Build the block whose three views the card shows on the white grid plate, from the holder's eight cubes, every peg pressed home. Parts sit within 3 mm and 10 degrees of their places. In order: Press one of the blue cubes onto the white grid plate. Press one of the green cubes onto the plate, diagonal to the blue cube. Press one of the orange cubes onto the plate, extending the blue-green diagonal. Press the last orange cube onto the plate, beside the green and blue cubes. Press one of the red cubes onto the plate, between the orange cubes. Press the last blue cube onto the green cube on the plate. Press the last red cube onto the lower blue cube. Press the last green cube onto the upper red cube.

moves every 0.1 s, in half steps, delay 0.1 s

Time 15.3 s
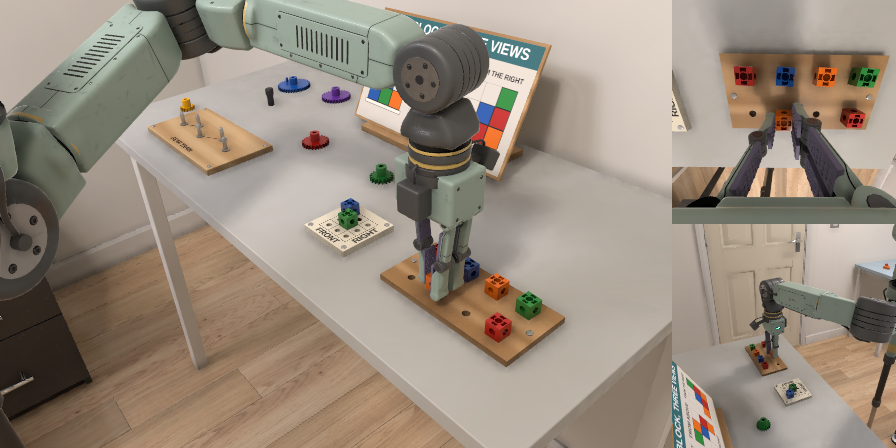C534 R519609387500600500561500421019e447542440

R457464554
R442480573e415504532
R433492584
R432498585
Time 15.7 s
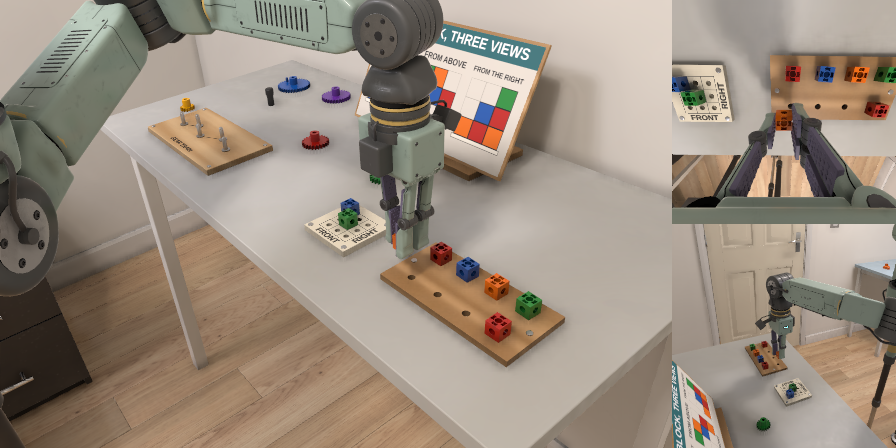C534 R509602400501600500561500421019e433540444

R435500580
R443502571
R456510556
R471518534
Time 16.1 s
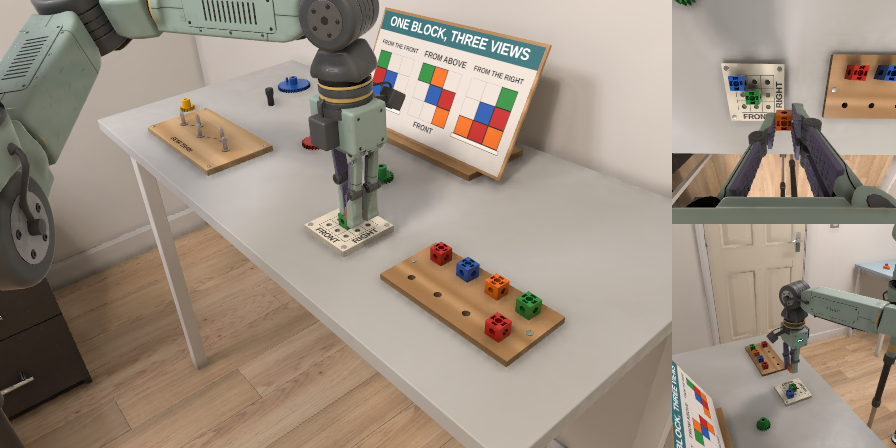C534 R495602416500600500561500421019e413542449

R486518517
R497512505
hold
R501502498
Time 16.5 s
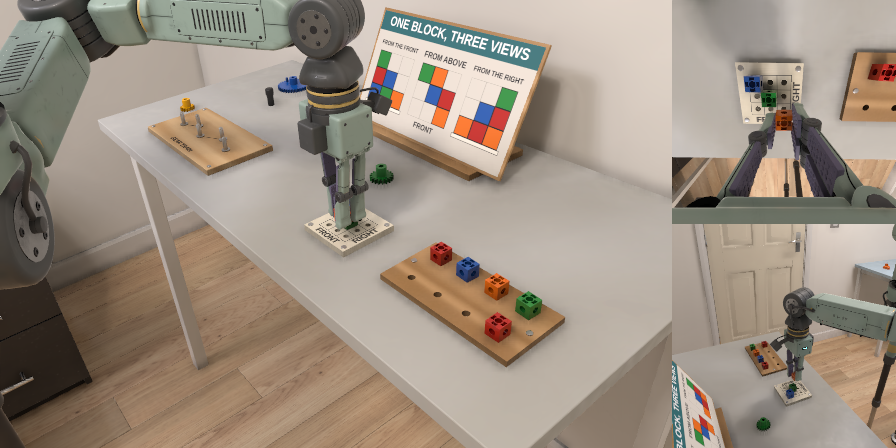C534 R493605420500600500561500421019e407544449

hold
R500500500
R500502500
R502510501
R502518501
R500518500
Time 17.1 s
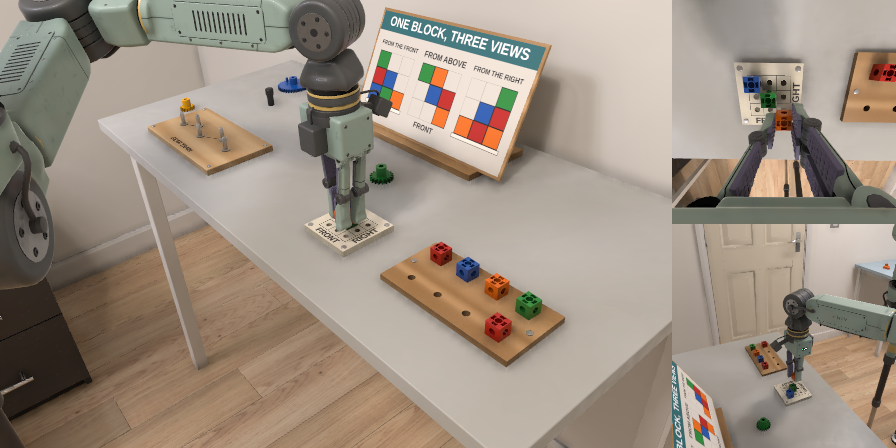C534 R493606420500600500561500421019e408545450

R500516500
R499510502
R499506502
R500506500
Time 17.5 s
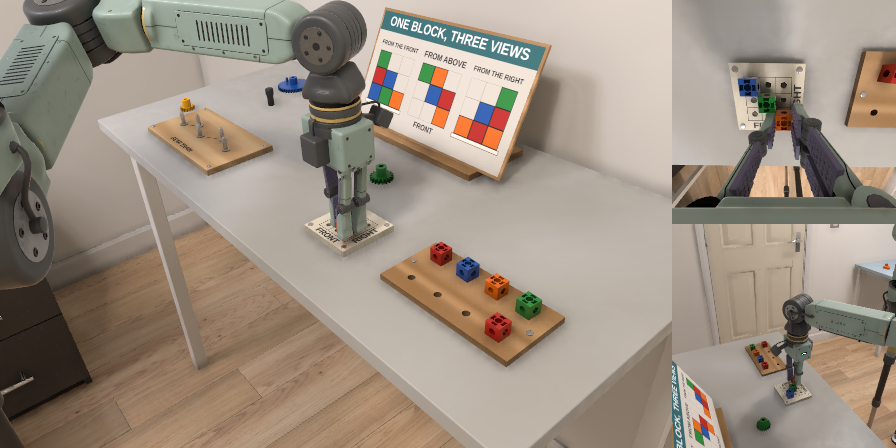C534 R493610420500600500561500421019e408546450

R500508500
R500514500
R500524500
R500526500
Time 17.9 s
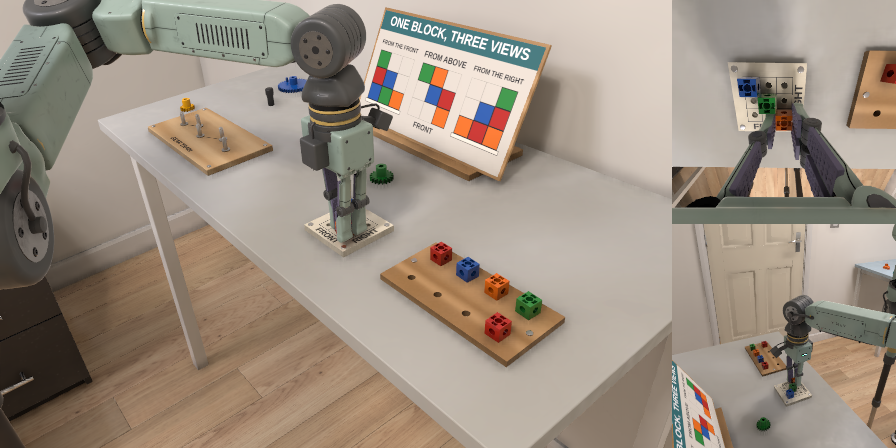C534 R493611420500600500561500421019e408547450

hold
hold
R500510500
R500504500500502500510
R500502500500502500507
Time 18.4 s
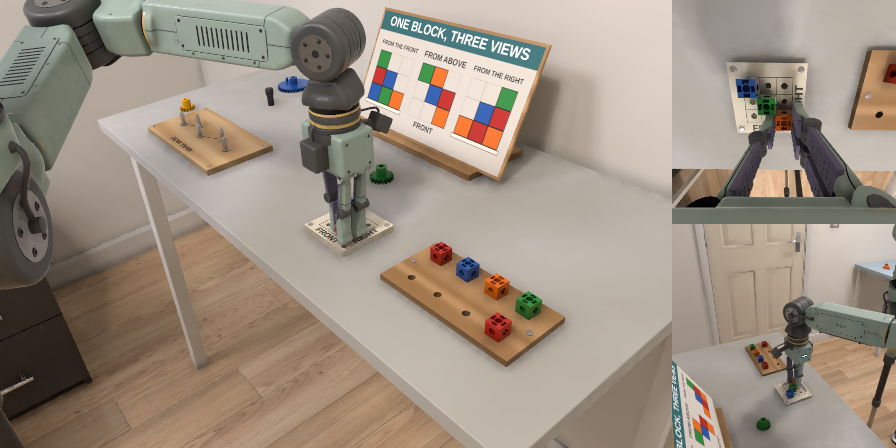C534 R493612420500600500561500421019e408547450

hold
hold
hold
hold
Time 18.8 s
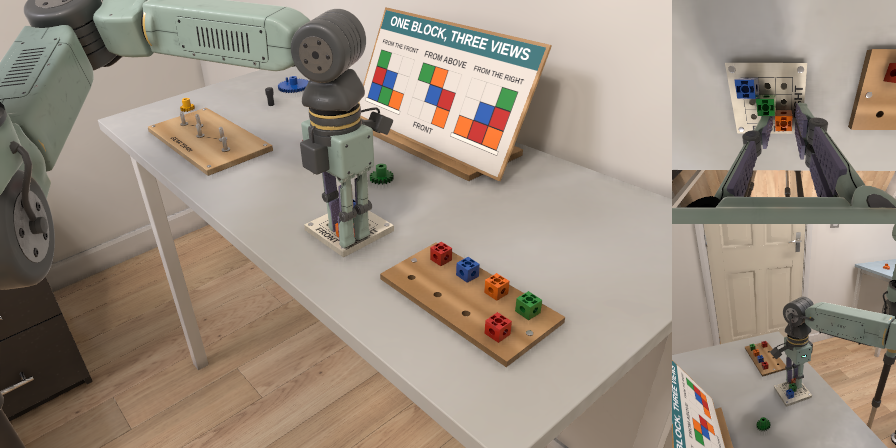C534 R493612420500600500560500420029e408547450

hold
hold
R500482500
R504464498500500500505
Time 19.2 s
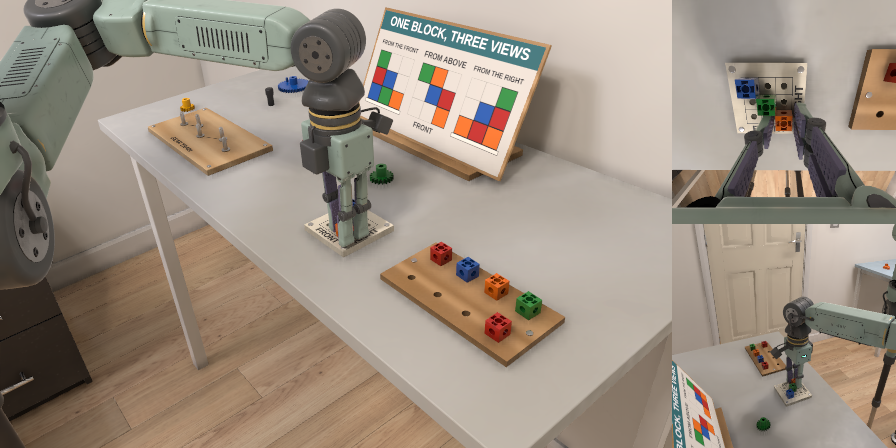C534 R493612420500600500560500420026e408547450

R524458482
R550460462
R576476440
R594488425500502500500e619494481
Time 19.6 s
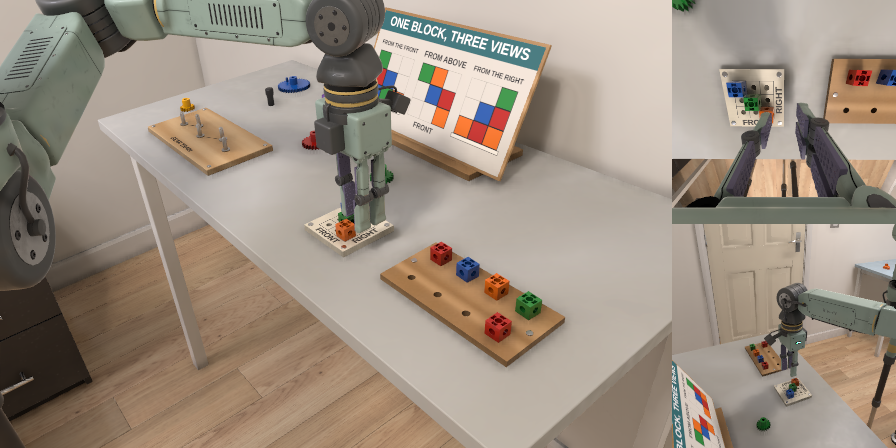C534 R500603414500600500560500420031e414542449

R602498420500504500500
R602502420
R602500420499502497500
R594502425499502497500
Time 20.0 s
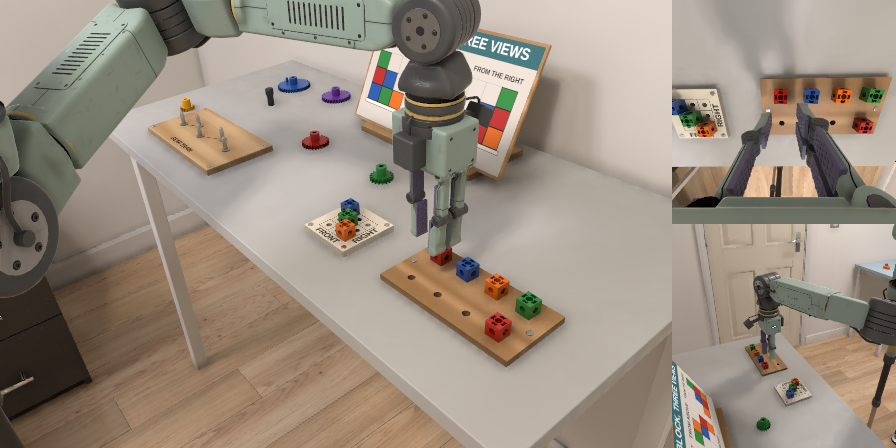C534 R522602397499600500559501419031e441541442

R571514444
R547522463
R523516484
hold
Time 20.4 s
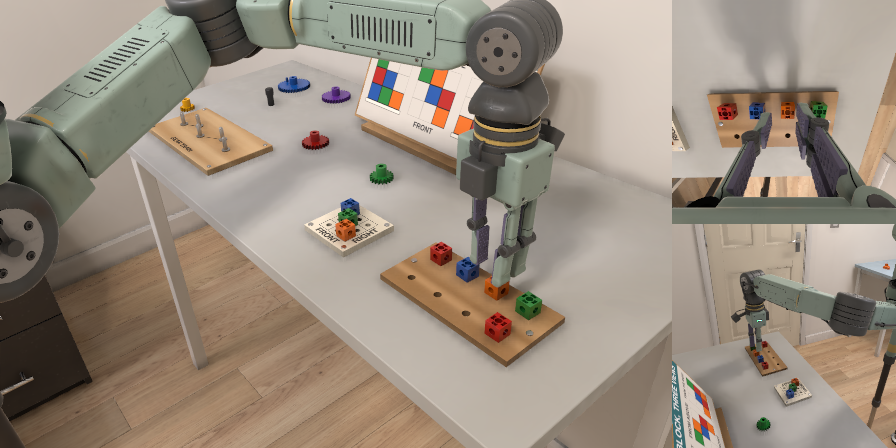C534 R536605385500600500558500419031e459543433

R499502502
hold
hold
R500500500
R501506498
